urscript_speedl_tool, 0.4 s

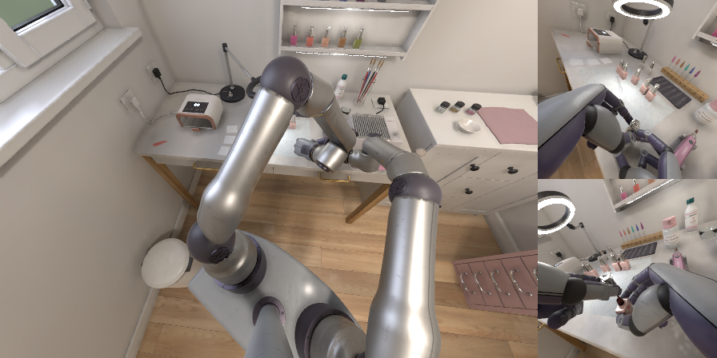R 189 647 533, -84 54 4, 4 0 100, 26, tips 16 31 136, 24 73 138, 5 73 138, -11 28 71. L 181 590 528, 44 67 60, 88 -18 -43, 0, tips 14 -37 136, 23 -63 138, 6 -32 79, -11 -28 70. Camera 678, 0 86 52, 100 0 0

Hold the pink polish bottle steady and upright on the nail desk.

speedl(in_tool([0.000, 0.000, 0.000, 0.00, 0.00, 0.00]), a=5) # right
rq_move(228) # right
set_thumb([-0.003, -0.023, 0.006]) # right
set_index([0.002, 0.017, 0.003]) # right
set_middle([0.000, 0.014, 0.003]) # right
set_ring([0.000, 0.000, 0.000]) # right
speedl(in_tool([-0.028, -0.007, 0.023, 0.00, 0.00, 0.00]), a=5) # left
rq_move(255) # left
set_thumb([0.000, 0.000, 0.000]) # left
set_index([0.000, 0.000, 0.000]) # left
set_middle([0.000, 0.000, 0.000]) # left
set_ring([0.000, 0.000, 0.000]) # left
